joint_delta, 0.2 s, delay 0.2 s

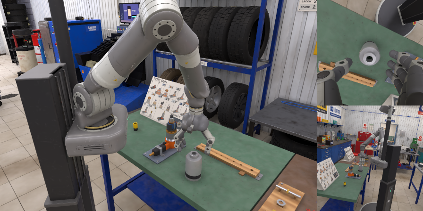R joints 42 43 57 130 -73 48 -101, 454 59 162, 0 0 -100, -86 51 0, 96, tips 0 -61 176, 30 58 178, 0 58 178, -30 58 178. Torso joints 919. Base. Camera 229 -784 752, 8 91 -40, 100 -9 -2

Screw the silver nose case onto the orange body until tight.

R480516470500474480529500t500500500i500500500m500500500r500500500 B500500500
